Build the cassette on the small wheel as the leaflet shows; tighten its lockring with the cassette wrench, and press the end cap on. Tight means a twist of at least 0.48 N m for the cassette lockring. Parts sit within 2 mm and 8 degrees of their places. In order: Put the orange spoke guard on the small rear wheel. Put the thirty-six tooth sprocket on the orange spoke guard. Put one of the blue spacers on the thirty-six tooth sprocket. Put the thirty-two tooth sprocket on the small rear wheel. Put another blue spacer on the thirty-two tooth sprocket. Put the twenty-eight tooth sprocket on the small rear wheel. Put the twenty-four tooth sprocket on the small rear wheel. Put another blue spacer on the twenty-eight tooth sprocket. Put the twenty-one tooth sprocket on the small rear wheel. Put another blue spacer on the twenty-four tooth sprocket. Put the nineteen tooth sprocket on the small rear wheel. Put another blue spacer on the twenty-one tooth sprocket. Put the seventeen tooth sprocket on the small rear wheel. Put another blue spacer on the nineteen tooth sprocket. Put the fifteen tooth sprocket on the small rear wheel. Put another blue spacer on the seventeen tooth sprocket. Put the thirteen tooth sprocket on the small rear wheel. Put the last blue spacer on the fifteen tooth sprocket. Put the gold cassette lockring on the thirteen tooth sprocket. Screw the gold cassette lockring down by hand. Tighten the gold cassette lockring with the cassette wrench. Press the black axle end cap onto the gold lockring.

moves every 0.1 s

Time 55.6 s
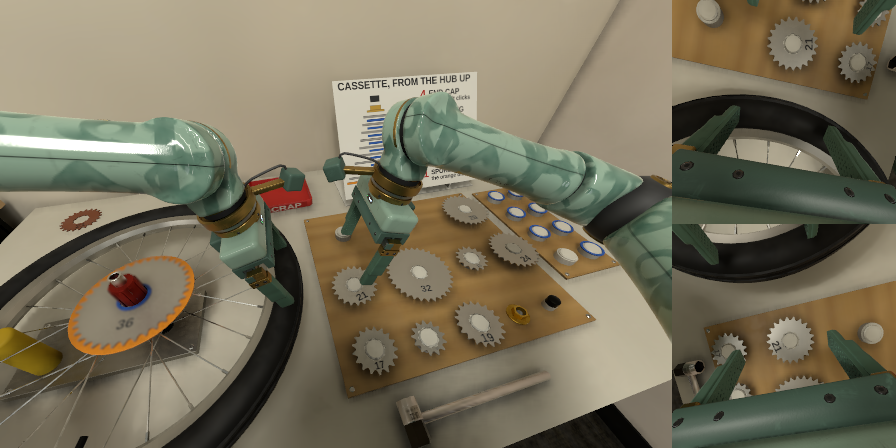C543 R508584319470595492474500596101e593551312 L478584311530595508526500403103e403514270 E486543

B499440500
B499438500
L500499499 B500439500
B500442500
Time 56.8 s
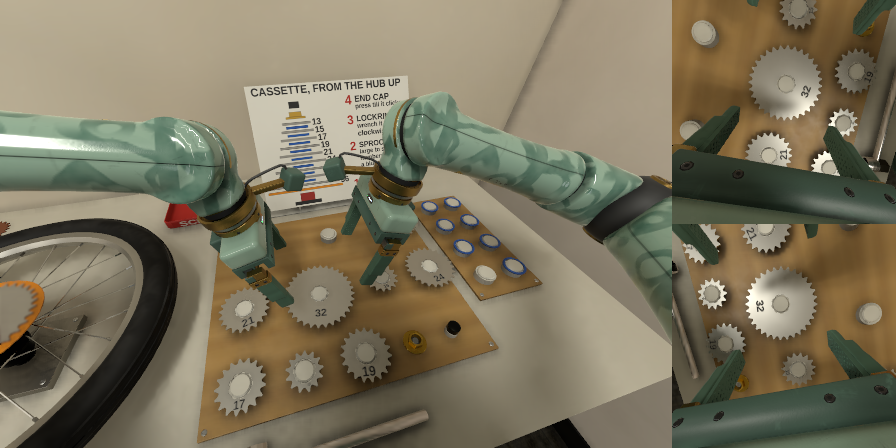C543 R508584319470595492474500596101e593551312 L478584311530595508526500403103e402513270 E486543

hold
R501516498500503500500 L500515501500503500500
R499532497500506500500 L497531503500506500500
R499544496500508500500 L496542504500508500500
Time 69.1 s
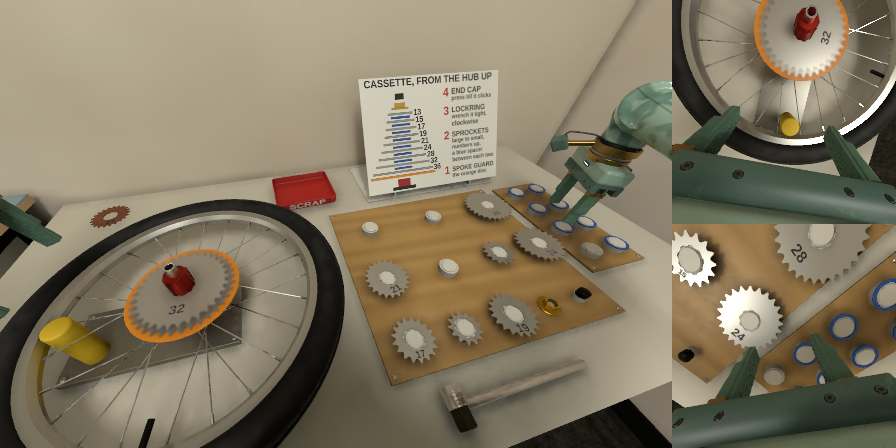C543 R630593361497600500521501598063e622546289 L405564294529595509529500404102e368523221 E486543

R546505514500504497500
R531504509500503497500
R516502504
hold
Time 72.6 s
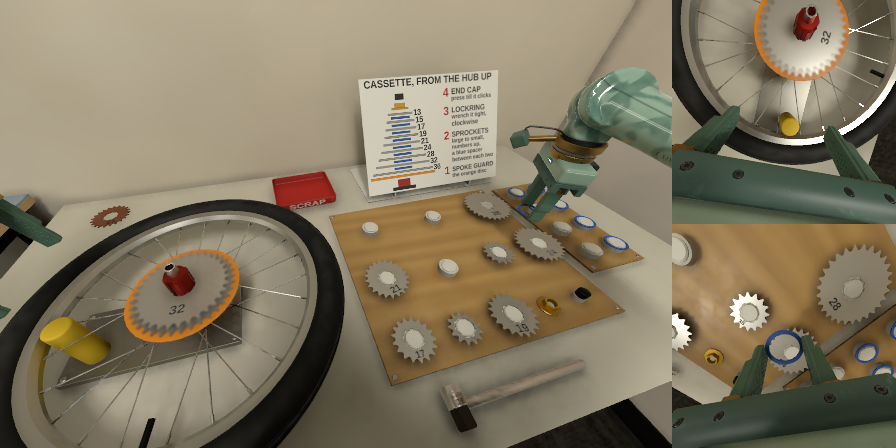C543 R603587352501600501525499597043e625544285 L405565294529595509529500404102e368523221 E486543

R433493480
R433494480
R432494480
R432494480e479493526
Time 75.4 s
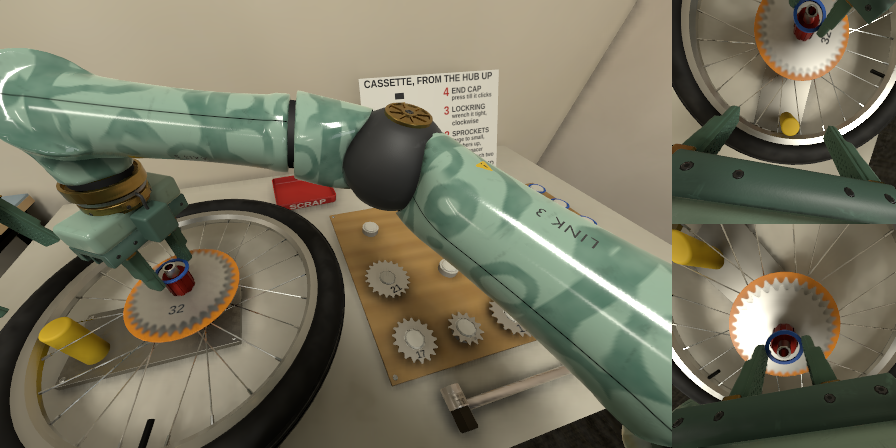C543 R441575304500600500525500597043e513529302 L405564294529595509529500404102e368523221 E486543

R500499500
hold
hold
R500500499
R500502499
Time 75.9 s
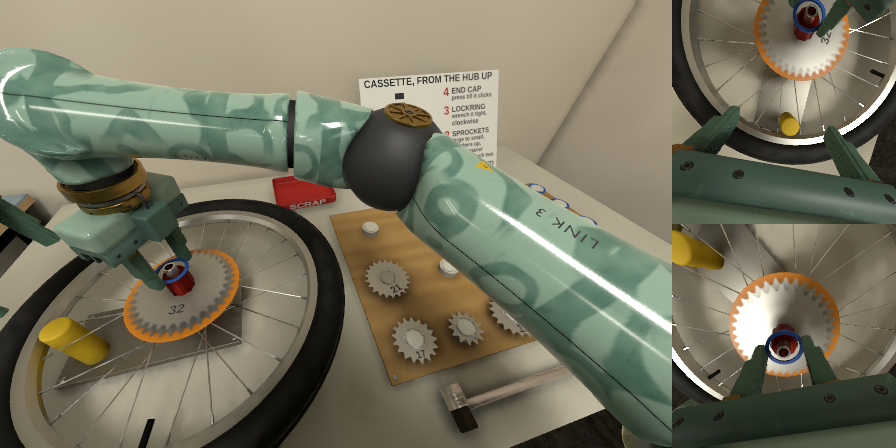C543 R441575304500600500525500597043e513529302 L405564294529595509529500404102e368523221 E486543

R500504499
R500505500
R500505500
R501505500
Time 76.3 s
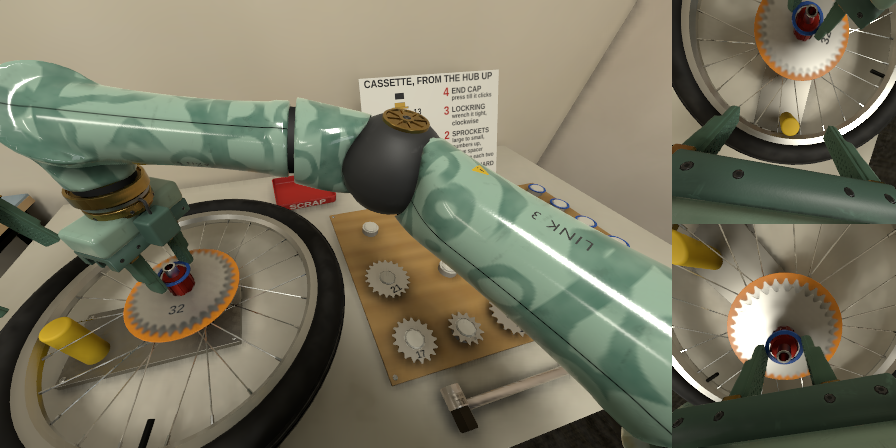C543 R441577304500600500525500597043e513530303 L405564294529595509529500404102e368523221 E486543

R501505499
R500506500
R500505500
R500504500
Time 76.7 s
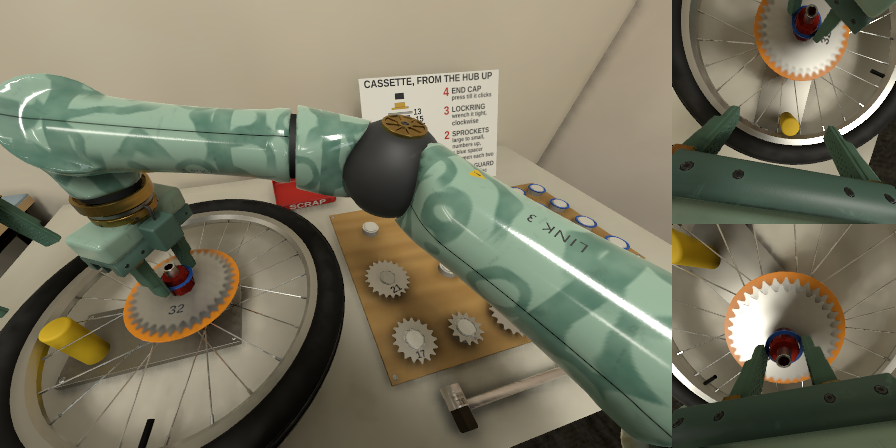C543 R441579304500600500525500597043e513532303 L405564294529595509529500404102e368523221 E486543

R500505500
R500505500
R500505499
R500505500
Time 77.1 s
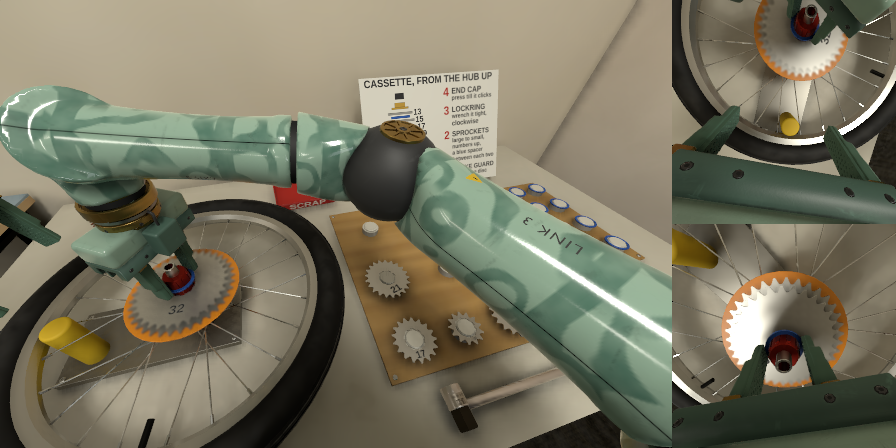C543 R441581304500600500525500597043e513533303 L405564294529595509529500404102e368523221 E486543

R500505500
R500505500
R500505500
hold
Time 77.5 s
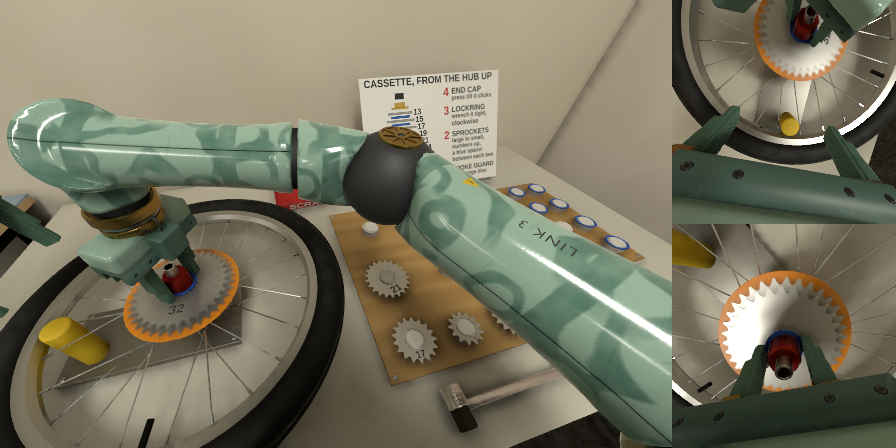C543 R441584304500600500525500597043e513534303 L405564294529595509529500404102e368523221 E486543

hold
hold
R500500500500500501511
hold
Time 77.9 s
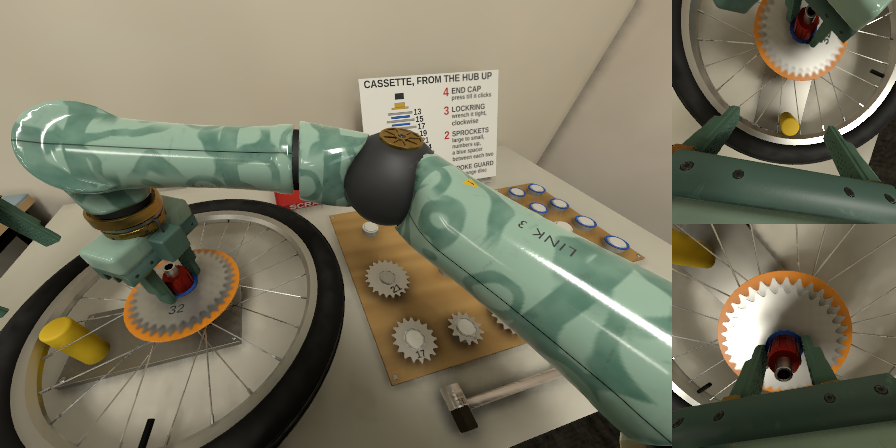C543 R441584304500600500525500597043e513535304 L405564294529595509529500404102e368523221 E486543

hold
hold
R500491499
R501476499
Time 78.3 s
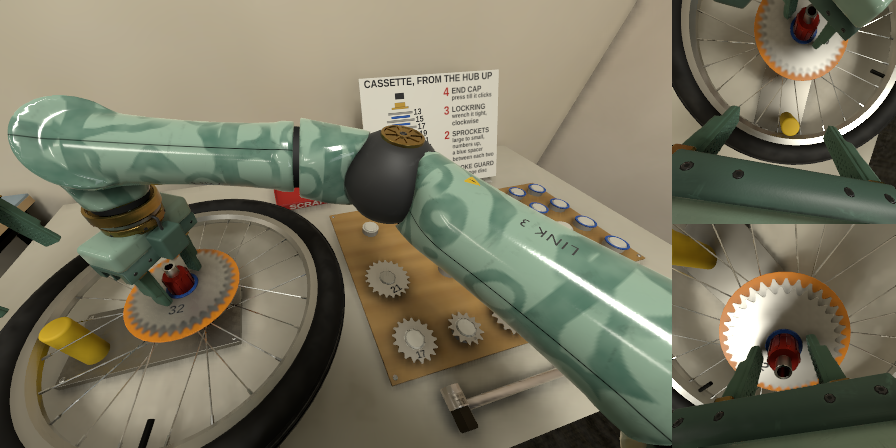C543 R441582304500600500525500597054e513534304 L405564294529595509529500404102e368523221 E486543

R502463500 L507499505500500500497e502494504
R504456502 L519500514e506489517
R514464512500497501506 L534500526e512485533
R530480528500492504500 L546501537e518485545
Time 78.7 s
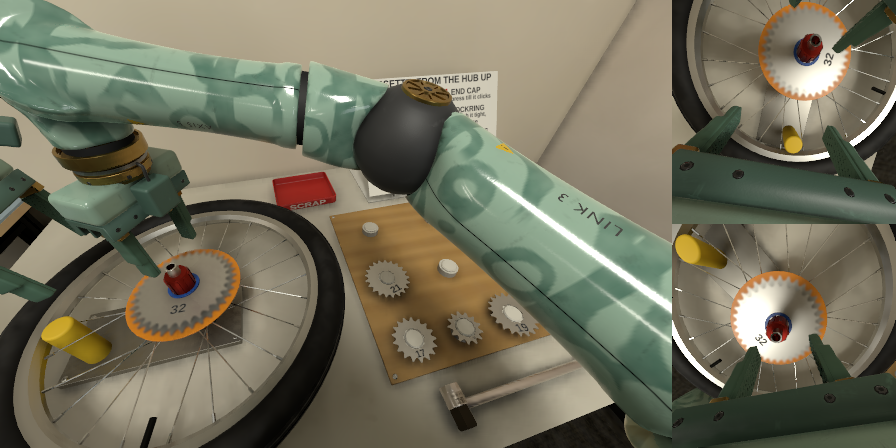C543 R445567308498600500522500598060e515525304 L414565302529595508529500404099e371519229 E486543

R543496540500489507507 L553502543501500500496e525486553
R549507545500488508500 L556502545501501500500e531488555
R549513544500487508506 L556501544e536491554
R549517544501487508500 L555503543e540495552
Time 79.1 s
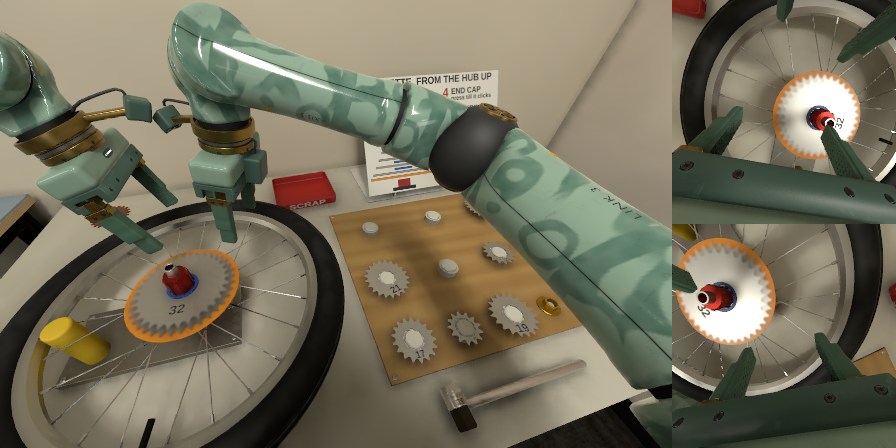C543 R462569324488599499506502600073e537533316 L433566319529595508528499404095e383514251 E486543

R549518545501487508507 L554509543501500499496e543499549
R549517545500487508500 L553517542
R548518543500487508507e540534502 L551526540501501500500
R547519543501487508500 L548532538
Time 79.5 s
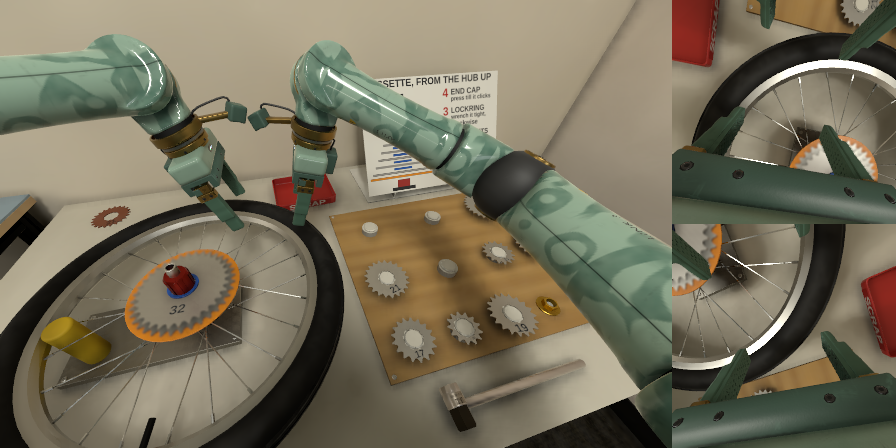C543 R484578345475597494484502599087e557547319 L457574339530595507526499404091e401516271 E486543

R542519537501489506500 L541531533502500500497
R532515528501492505500 L531524524502500499500
R519510515 L519515514e523509512
R508505506501498501500 Le510503505
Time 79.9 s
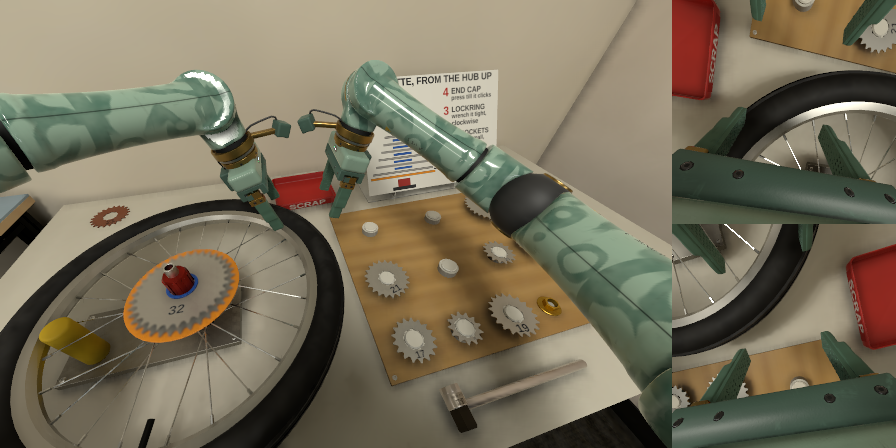C543 R495583355470595492474500597087e566555318 L468583347530595507526499403088e416524281 E486543

R501501501501499500503 L502500502
hold
hold
hold
hold
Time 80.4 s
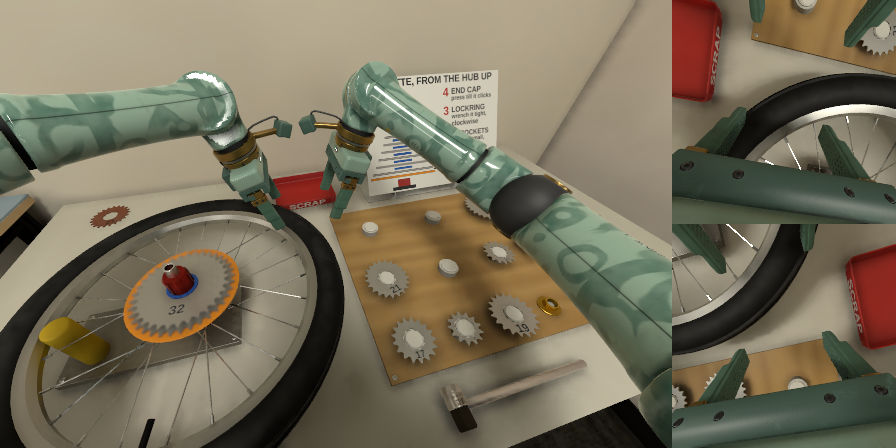C543 R496584355470595492473500596090e566555318 L469583348530595508526500404088e416524281 E486543

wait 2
B500499500
B500493500
B500485500
B500477500
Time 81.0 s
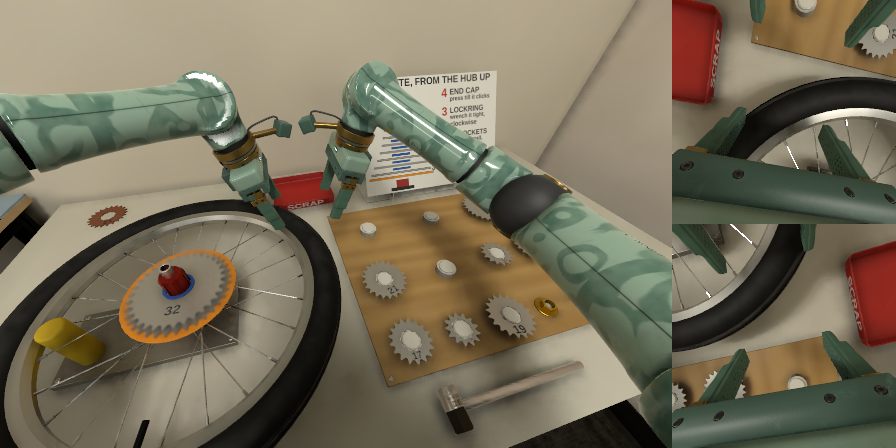C543 R496584355470595492473500596090e568555318 L469583348531595508527500404088e418524282 E486543

B500470500
B500463500
B500456500
B500449500
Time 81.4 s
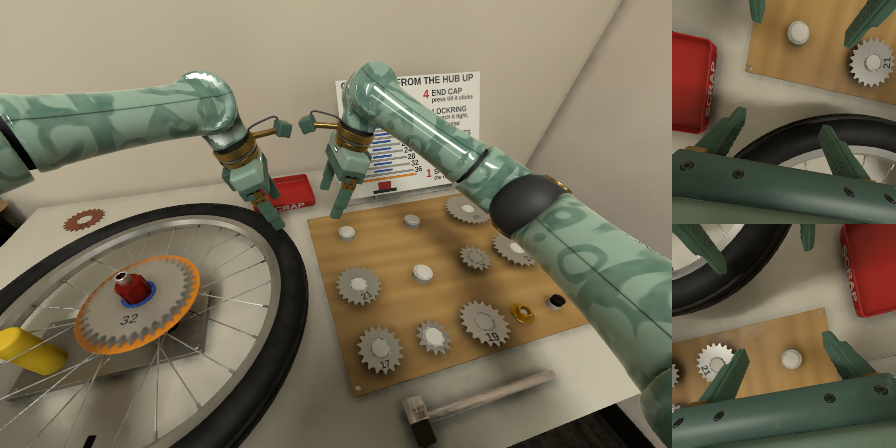C543 R496584355470595492473500596090e567555318 L469583348531595508526500404088e417524281 E486543

B500444500
B500440500
B500436501
B500433501
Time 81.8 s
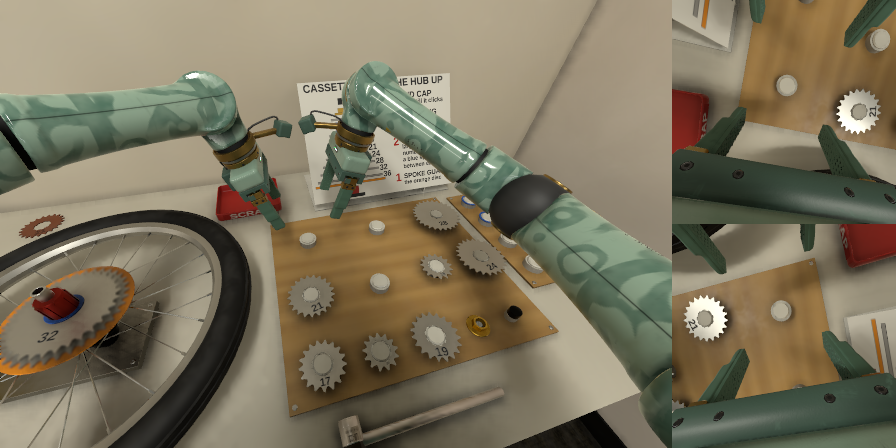C543 R496584355470595492473500596090e566555318 L469583348530595508526500404088e417524281 E486543

B500431500
B500430500
B500429500
B500430500
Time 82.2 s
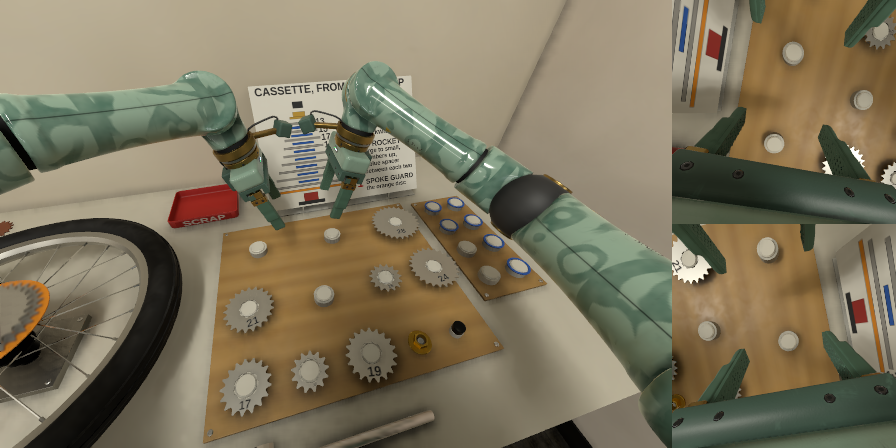C543 R496584355470595492473500596090e566555318 L469583348530595508526500404088e416524281 E486543

B500433500
B500436500
B500440500
B500444500
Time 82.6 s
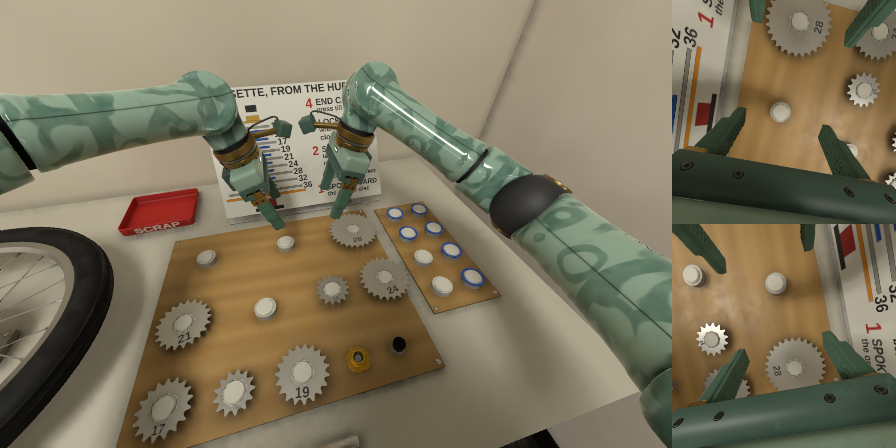C543 R496584355470595492473500596090e566555318 L468583348530595508526500404088e416524281 E486543

B500450500
B500456500
B500463500
B500470500
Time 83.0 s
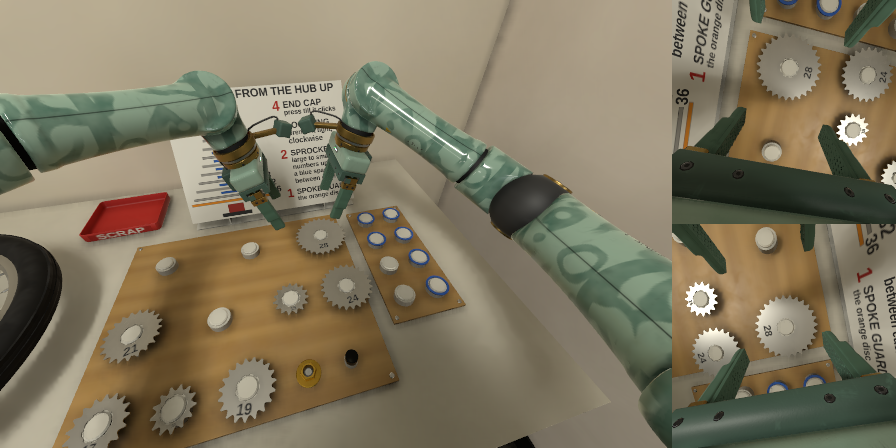C543 R496584355470595492473500596090e566555318 L468583348530595508526500404088e416524281 E486543

B500477500
B500485500
hold
hold
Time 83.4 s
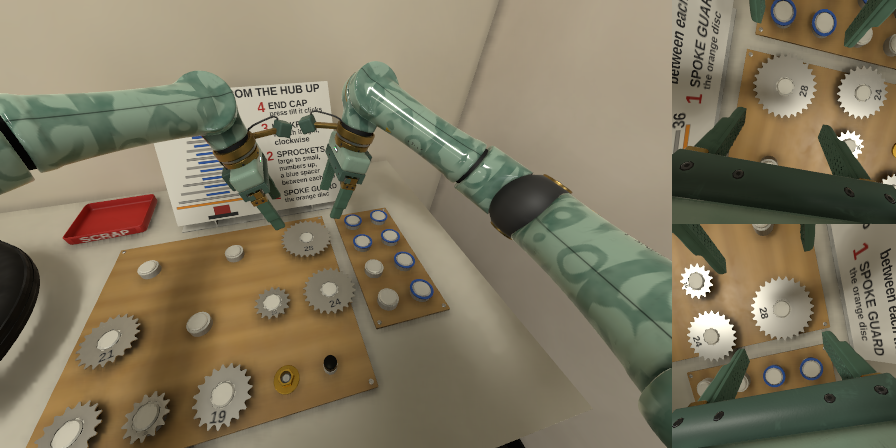C543 R496584355470595492473500596090e566555318 L468583348530595508527500404088e416524281 E486543

hold
hold
hold
R501516500 L500515500
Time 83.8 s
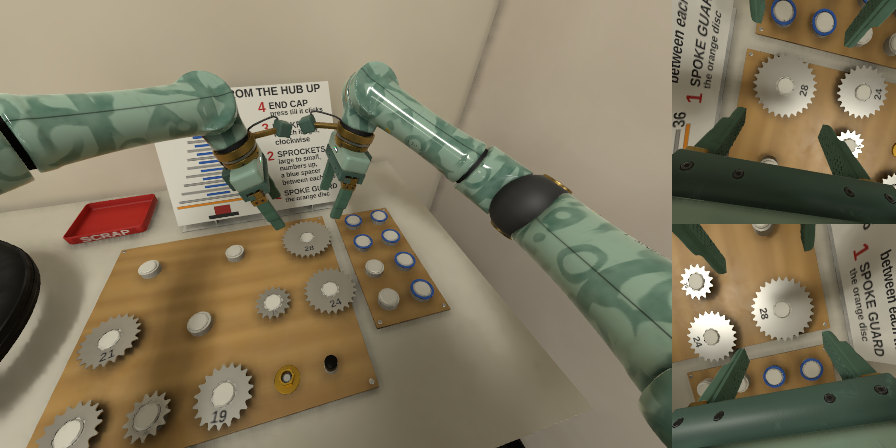C543 R496584355470595492473500596090e566555318 L468583348530595508526500404088e416524281 E486543

R501533500 L499532500
R502545502500501500500 L499544501
R502545502 L499544501500501500500
R501537500 L499536499e502518503
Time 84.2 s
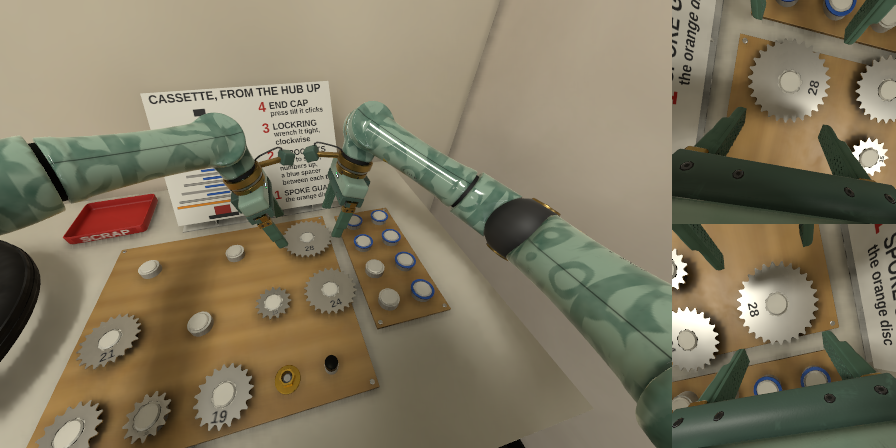C543 R496600356470595492474500597090e567565315 L468599348530595508526499403088e416534283 E486543

R500527499 L499525499
R499519499 L501518500
R497515499 L503514500
R495508499 L506508501
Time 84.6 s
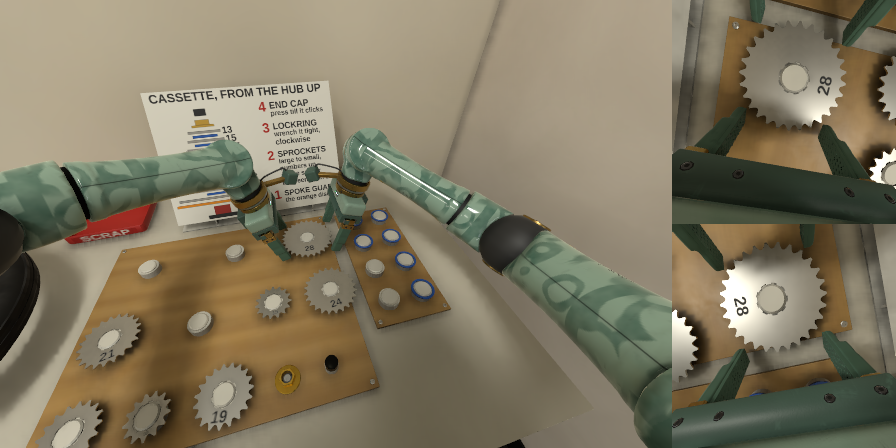C543 R496609356470595492474500597090e566570314 L468608349530595508526500403088e418538283 E486543

R493502497 L508502501
R492499497 L509499502
R491499497 L509499501
L508499500
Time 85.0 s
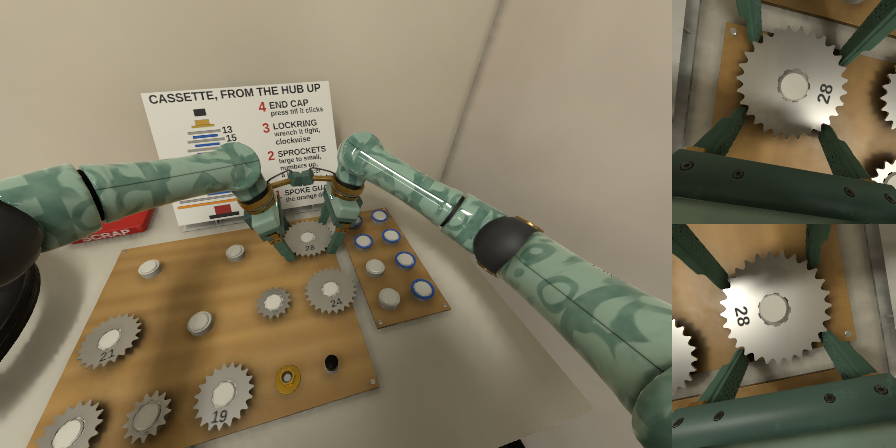C543 R494610355470595492474500596090e564571314 L471609349530595508526500403089e420539284 E486543

R495499498500501501497
hold
hold
R495499498500500501496
R495499498500500501508
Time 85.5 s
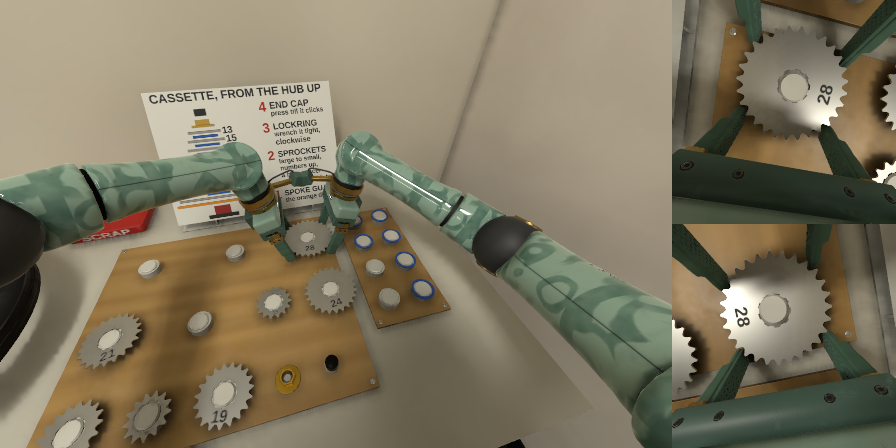C543 R493610355471596493474500597090e564570314 L471609349529596508526500403090e421539285 E486543

hold
hold
R495493498 L507492500
R495485498 L507485500
R495477498 L507477500
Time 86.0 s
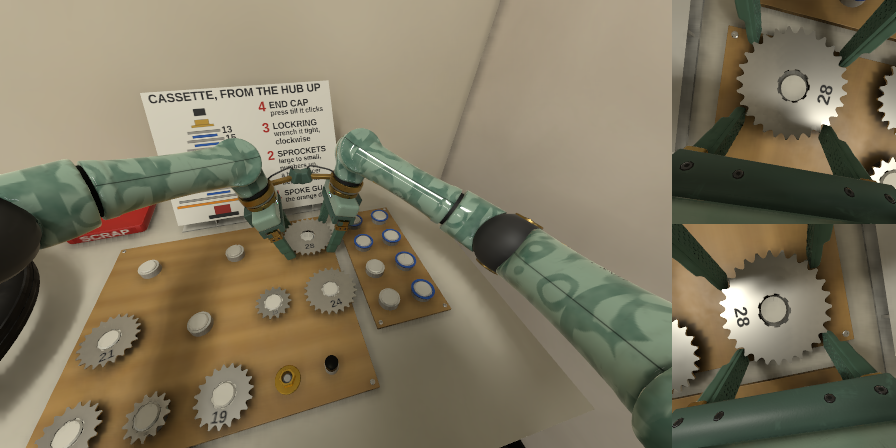C543 R493608355472596493474500597090e564569314 L471607349529596507526500403090e421537284 E486543

R494473496 L506473498
R490468491 L503469493
R487466484499500502500 L499467487e486476492
R482468477 L494468479
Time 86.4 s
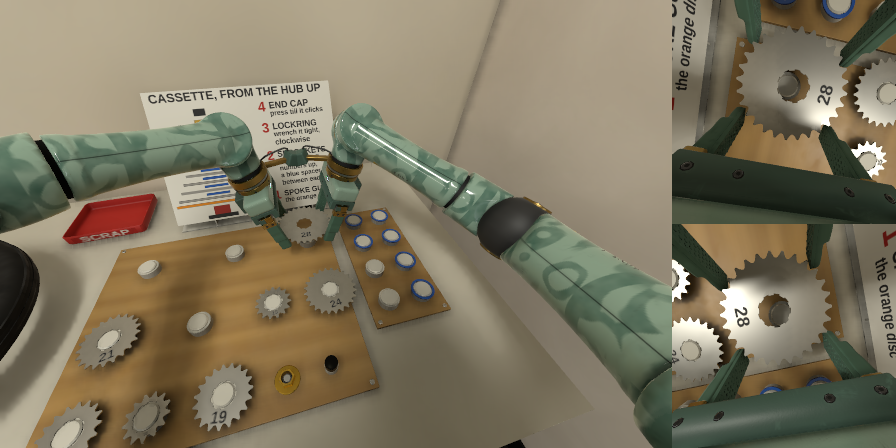C543 R492598354472596493474499597090e564563316 L470597348528596508526500403090e417530282 E486543

R479472471 L491472474500500498500
R477476468 L489477470
R477477467 L488478470
R477478466 L488478469499500498500
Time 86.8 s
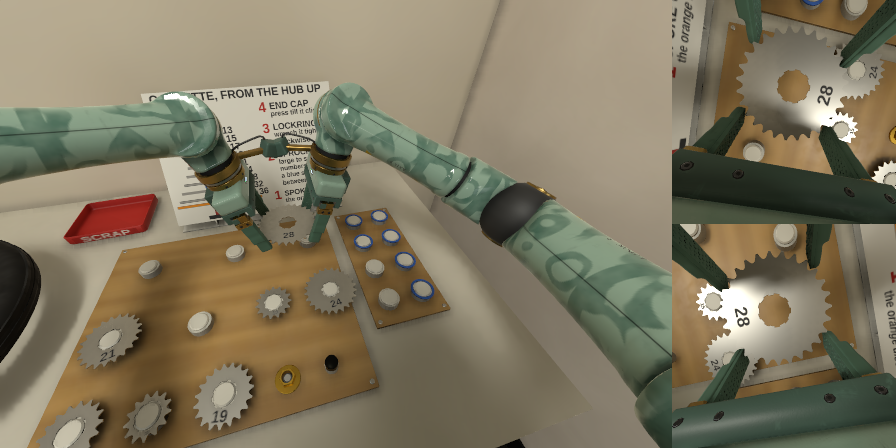C543 R485587342472596493475499597090e563558318 L463586336528595509526501403090e405522275 E486543

R477478465 L488478468
R477478465499499502500 L488479468
R477478466e486490502 L488479469e478485476
R477478466e484490502 L488478469499500498500
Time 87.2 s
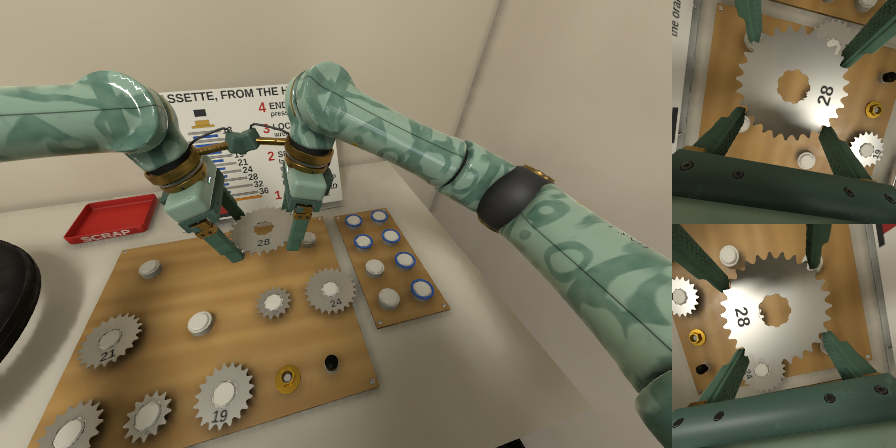C543 R478578329472596493475499597090e559552319 L456577324528596509526501404090e394515264 E486543

R478479466 L488478469
R478480466 L488479470
R479480468 L489481472499500498500
R482484473499498502500 L492484477
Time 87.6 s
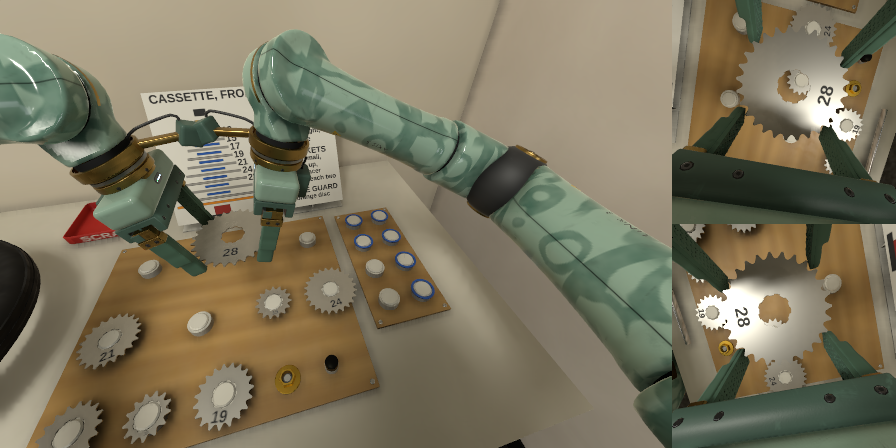C543 R471570317471596493475499597090e553545319 L449569311528596509527501404090e386511253 E486543

R486488480 L495488483
R491493487 L500492491
hold
hold
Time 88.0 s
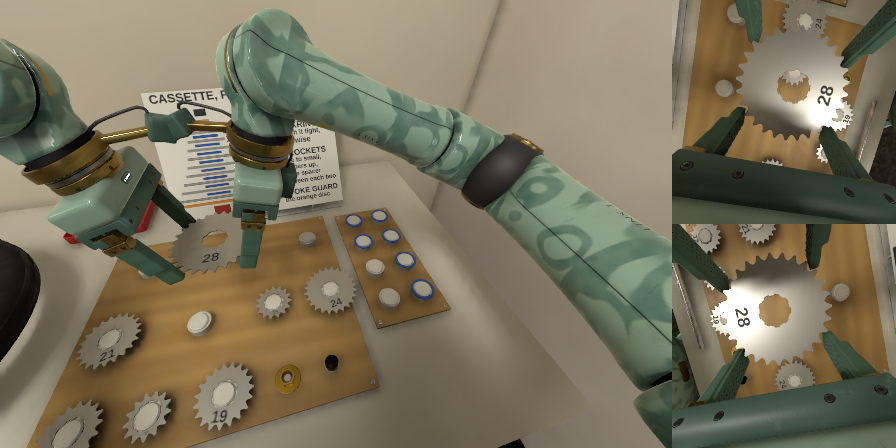C543 R468567313471595493474500597090e551542319 L446566307528596508527501404090e383510248 E486543

hold
B500501500
B500506500
B500514500
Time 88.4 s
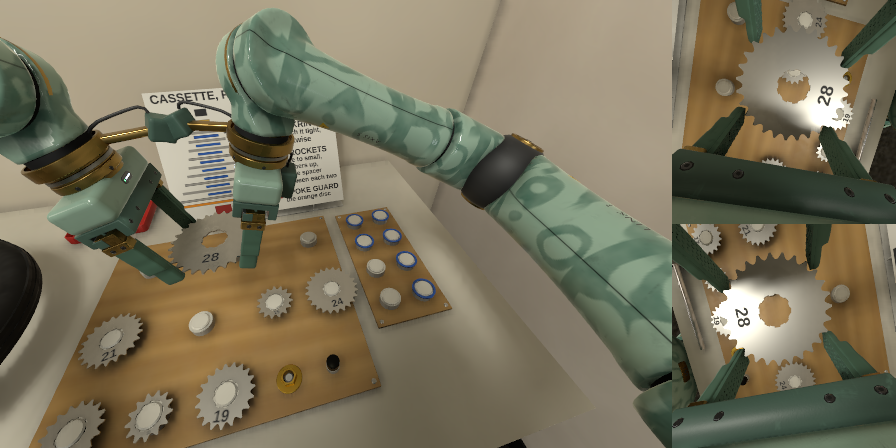C543 R468567313471595493474500597090e551542319 L446566307528596508527500404090e383510248 E486543

B500521500
B500528500
B500535500
B500541500
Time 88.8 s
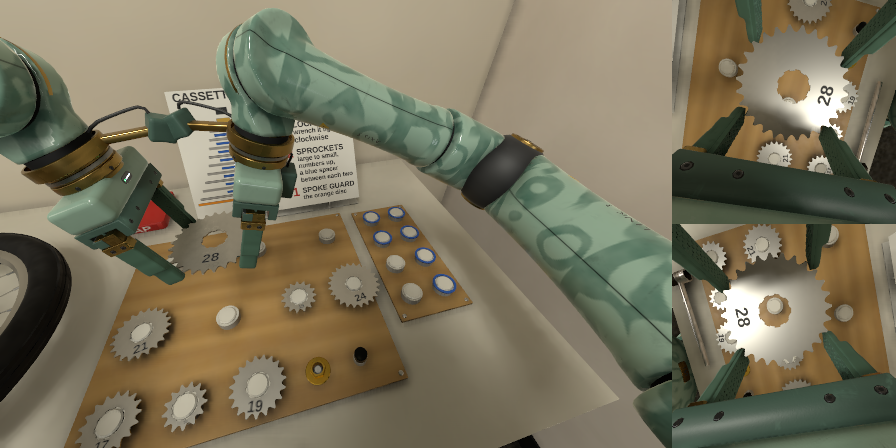C543 R468567313471595493474500597090e552542319 L446566307528596508527500404090e385510249 E486543

B499547500
B499552500
B500557500
B500560500
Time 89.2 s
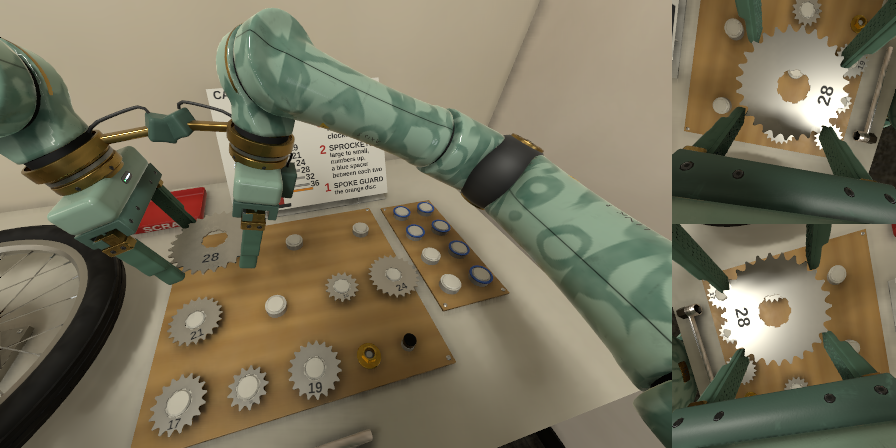C543 R468567313471595493474500597090e553542320 L446566307528596508527500404090e386510249 E486543

B499563500
B499565501
B500566500
B500566500
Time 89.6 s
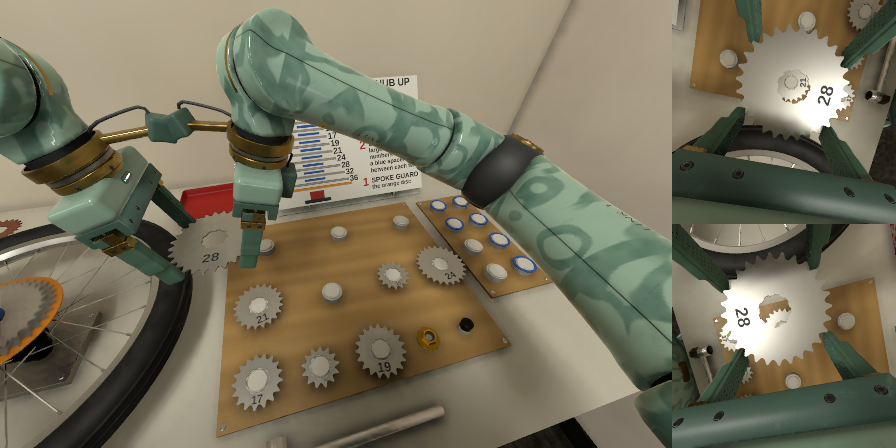C543 R468567313471595493474500597090e554542320 L446566307528596508527500404090e387510249 E486543

B499565500
B499564500
B500561500
B500558500
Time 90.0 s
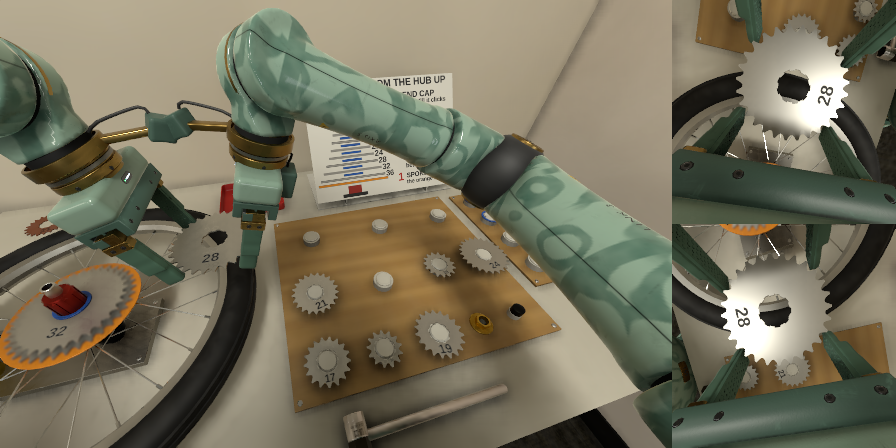C543 R468567313471595493474500597090e554542320 L447566307528596508527500404090e386510249 E486543

B500554501
B499549500
B499543500
B500537500
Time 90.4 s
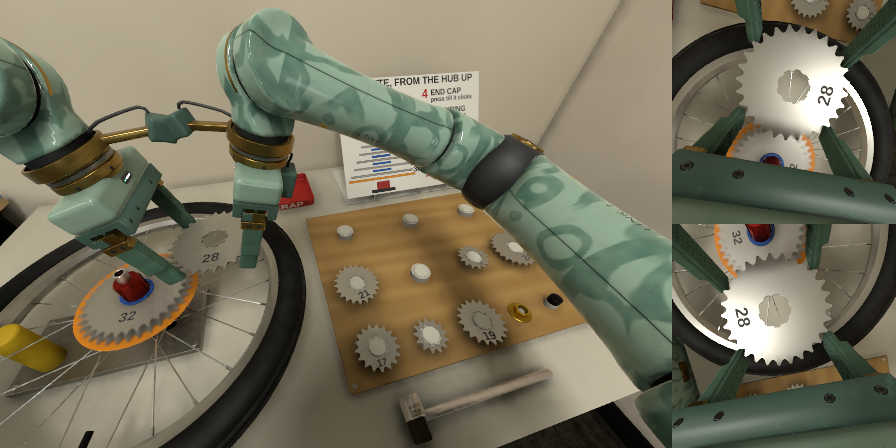C543 R468567313471595493474500597090e553542320 L446566307528596508527500404090e385510249 E486543

B500531500
B500524500
B500516500
B500509500
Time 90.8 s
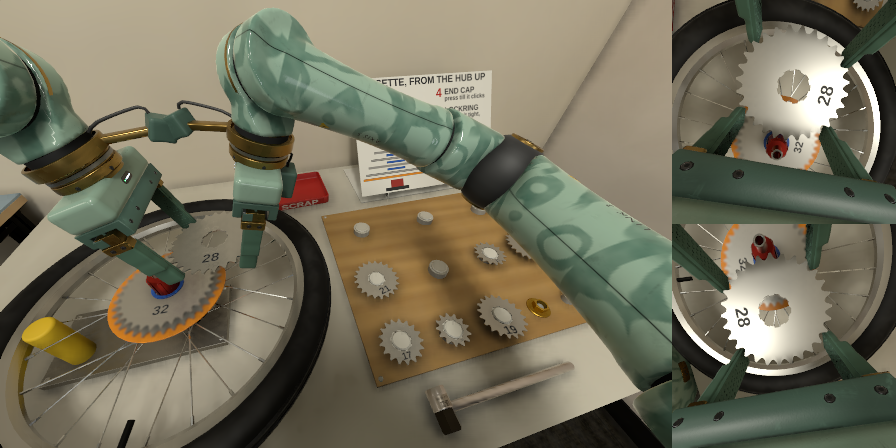C543 R468567313471595493474500597090e551542319 L447566307528596508527500404090e384510249 E486543

hold
hold
hold
R485499493 L494498496500500499500
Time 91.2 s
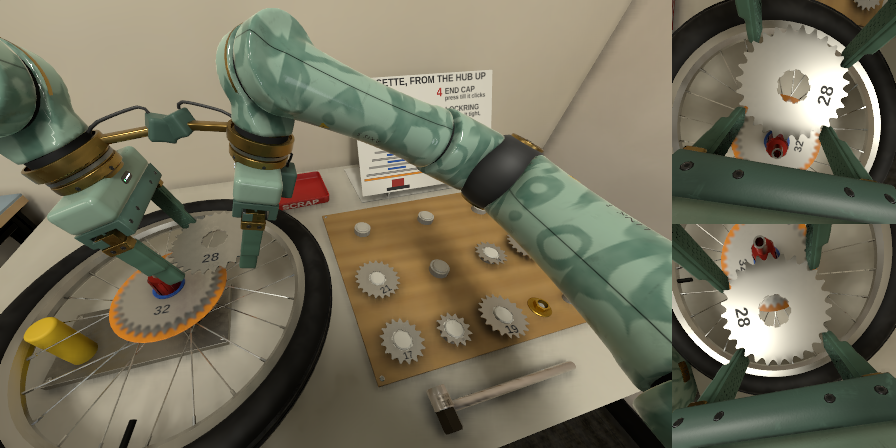C543 R468567313471595493474500597090e551542319 L446566307528596508527500404090e383510248 E486543

R472500489499498503500 L482498493500499499500
R461500486499497503500 L471498489500499500500
R458500485499497504500 L468498488500499500500
R460501486 L470499489500499501500
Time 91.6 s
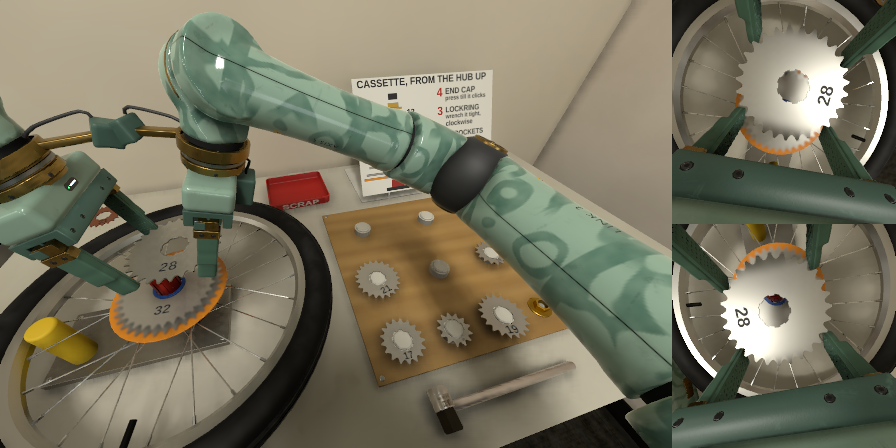C543 R454567309469595491472500596090e540542317 L432566302526596508529501404091e377513240 E486543

R466504487499498504500 L476502491500499501500
R476508490e480514493 L485507494
R484512492e488517495 L494511497
R490514495 L500514499
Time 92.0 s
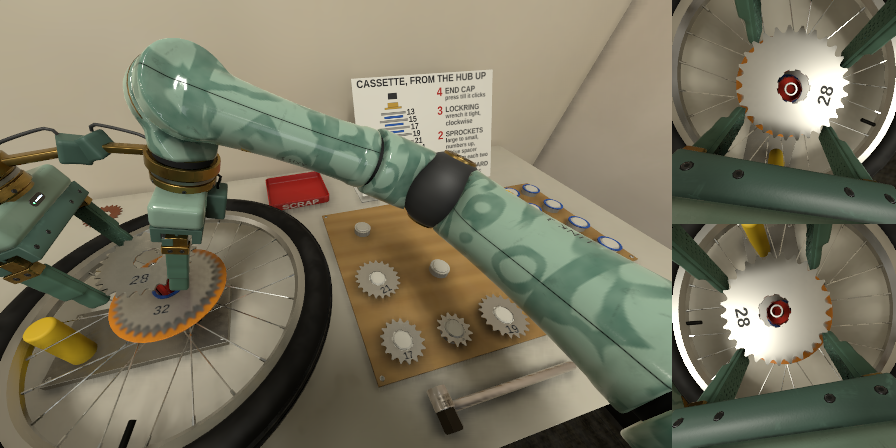C543 R446571306468594491472499596090e532545314 L425569299524597508530501404091e374516234 E486543

R494514495 L504514499
R496514495 L506515499e499505502
R496514496 L506514499e500503502
R496511496 L506511500
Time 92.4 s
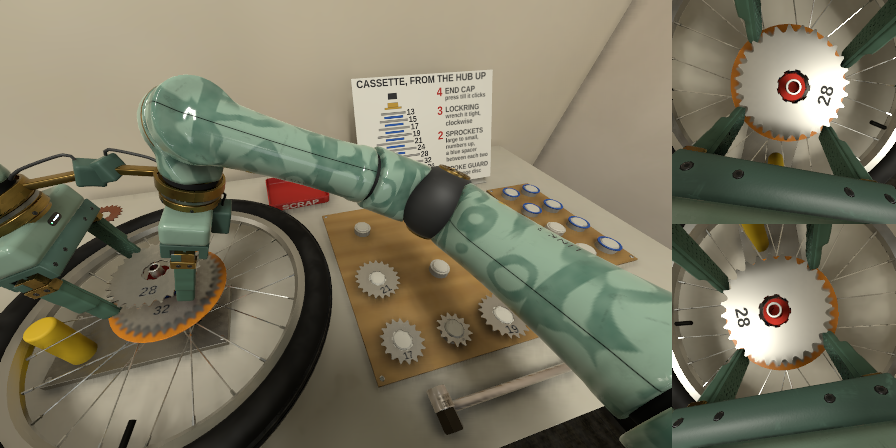C543 R446578306468594491471499596090e532550314 L425576299524597508530501405091e373518234 E486543

R496509496 L506508500
R496507496 L506507500
R496507496 L506507499
R496509496 L506509500
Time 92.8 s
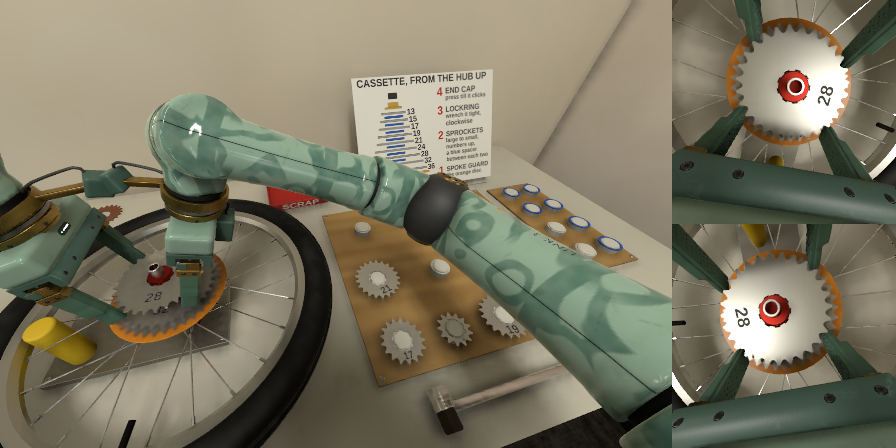C543 R446581306468594491471499596090e532552313 L425579299524597508530501405091e373519235 E486543

R496509496 L506509500
R496506496 L506506500
hold
hold
hold
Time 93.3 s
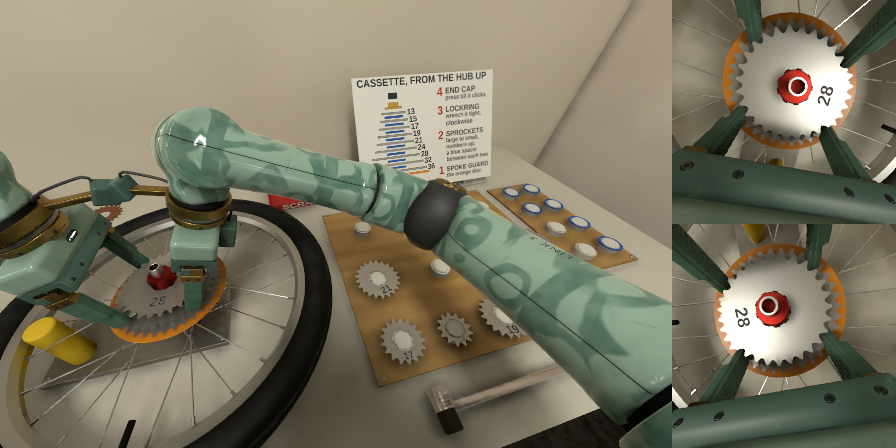C543 R446584306468594491471499596090e532554313 L425582299524597508530501405091e372521235 E486543

R498499497 L503499499
R501499497 L501499498
R502499498 L500499498
R503499499500499501510 L499499499
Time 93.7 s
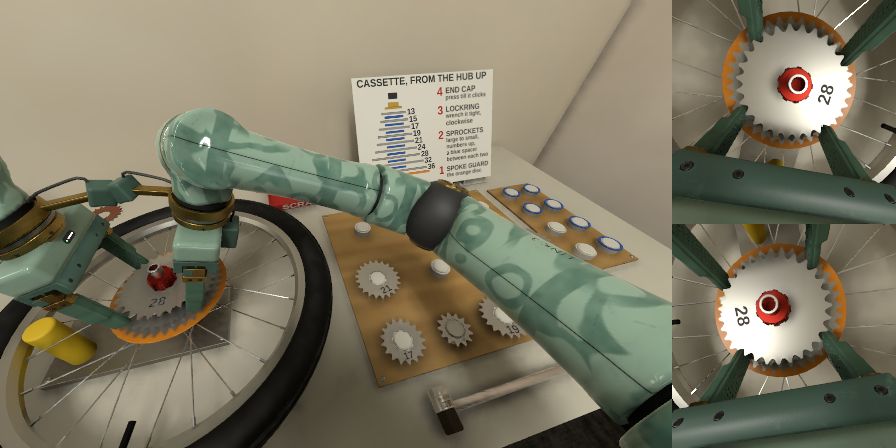C543 R447584306467594491471499596089e533555313 L425582299525597508530501404090e372521234 E486543

R504499500500499501503 L497499498500500499503
R505497500 L495497497
R505488500 L496487498
R504477500 L498476499
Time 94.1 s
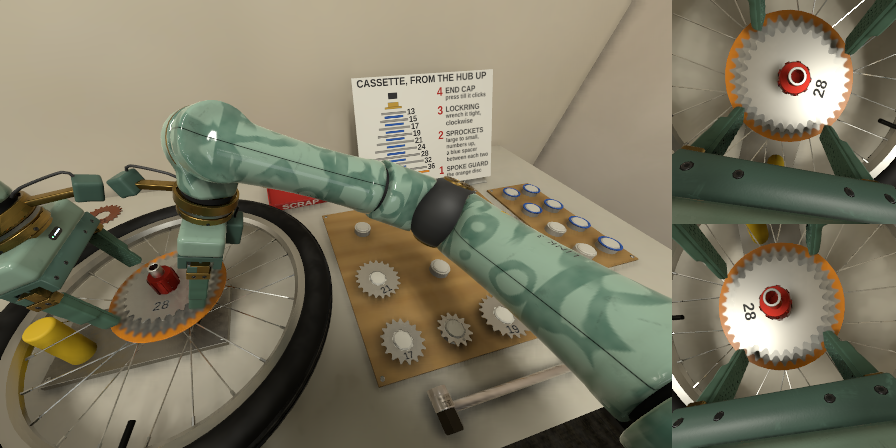C543 R448582306466593490470499595092e535554314 L423580298526596508530500405093e371521233 E486543

R502465500 L502465500
R503460501 L508460501499499501503
R514468509500502498500 L525469505498494502500e516472516
R527483520500504497495 L545484510498490504503
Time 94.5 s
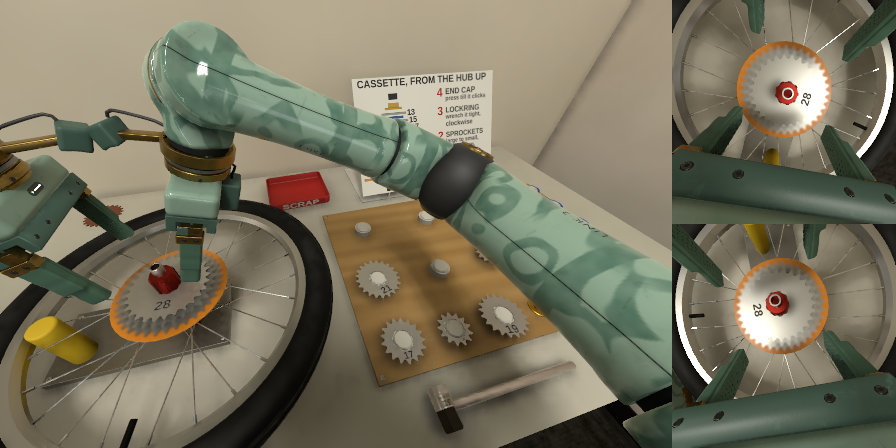C543 R452567309467594491472499596088e536544316 L430565300523597508535500406099e375514235 E486543

R540500531500507496500e531498508 L558496514497487505500
R549513537499509494496e539506508 L563502515497486505500
R552518539500510493500e541507506 L563506515497485504500
R553518539500510493496 L563510514497485504505
